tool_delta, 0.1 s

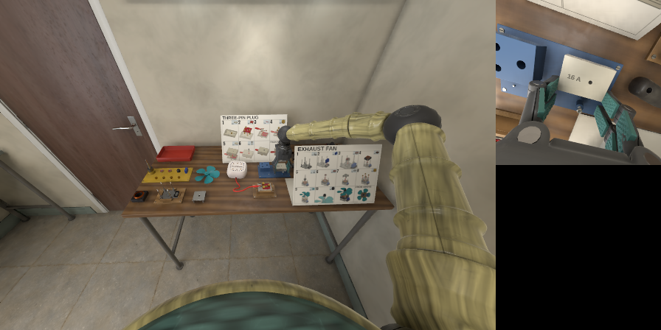R 201 675 737, 1 99 -10, 100 0 4, 71. Camera 709, 0 66 75, 100 0 0

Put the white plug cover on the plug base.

R500500498500500500489
